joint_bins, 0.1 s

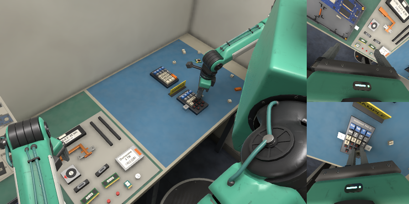R joints -22 65 -28 124 34 -63 38, 275 -368 75, 8 2 -100, 18 -98 0, 15. L joints 46 50 -52 103 64 -97 42, 560 309 257, 0 0 -100, 0 -100 0, 110. Torso joints 870. Base. Camera 214 486 943, 21 -62 -76, -92 -39 6

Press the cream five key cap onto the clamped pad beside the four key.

129 116 133 125 124 118 151 0 128 128 128 128 128 128 128 255 128 128 128 128
